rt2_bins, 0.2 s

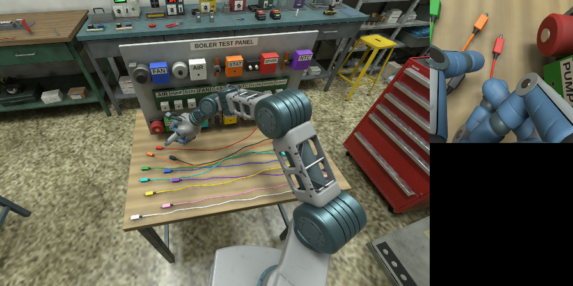R 540 436 76, 0 65 -76, 92 -29 -25, 7, tips 0 -39 157, -23 0 98, 0 -13 136, -2 0 152. Base. Head 9 50. Camera 17 175 697, 64 10 -76, 15 -99 0

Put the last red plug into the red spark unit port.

0 131 157 113 128 128 129 239 128 128 128 128 128 128 128 128 128 128 128 128 128 128 128 128 128
